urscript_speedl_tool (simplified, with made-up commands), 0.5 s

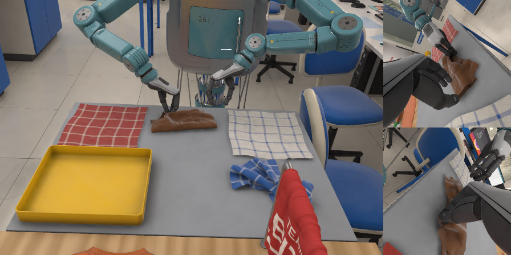R -49 669 1066, 5 96 -26, 100 -6 -3, 0, tips 14 44 125, 18 52 126, 4 45 125. L 127 608 1063, -2 94 -35, 99 8 15, 30, tips 15 -24 124, 21 -69 125, 4 -69 125. Base. Camera 685, 3 56 83, 100 -5 0

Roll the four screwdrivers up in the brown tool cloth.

right: speedl(in_tool([0.033, -0.008, -0.008, 0.00, 0.00, 0.00]), a=5)
right: rq_move(255)
right: set_thumb([-0.001, -0.014, 0.004])
right: set_index([0.002, 0.009, 0.004])
right: set_middle([-0.001, 0.006, 0.002])
left: speedl(in_tool([0.000, 0.000, 0.000, 0.00, 0.00, 0.00]), a=5)
left: rq_move(176)
left: set_thumb([0.000, 0.000, 0.000])
left: set_index([0.000, 0.000, 0.000])
left: set_middle([0.000, 0.000, 0.000])
set_base([0.000, 0.000, 0.000])
